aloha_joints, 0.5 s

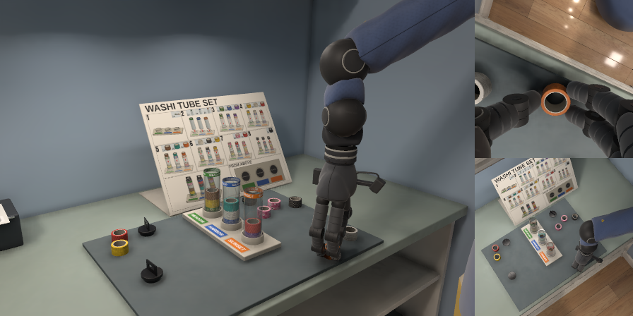R joints 90 39 -122 112 -60 -12 39, 639 -216 35, 0 0 -100, -51 86 0, 27, tips 0 -26 177, 15 24 179, -15 24 178. Torso joints 845. Base. Camera 80 304 442, 84 -45 -29, -47 -88 1
[1.571, 0.686, -2.126, 1.949, -1.048, -0.202, 0.680, 0.18, 0.000, -0.026, 0.177, 0.015, 0.024, 0.179, -0.015, 0.024, 0.178, 0.845, 0.000, 0.000, 0.000]

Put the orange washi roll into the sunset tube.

[1.582, 0.681, -2.115, 1.952, -1.061, -0.191, 0.690, 0.06, 0.000, -0.015, 0.173, 0.015, 0.015, 0.176, -0.015, 0.017, 0.176, 0.845, 0.000, 0.000, 0.000]
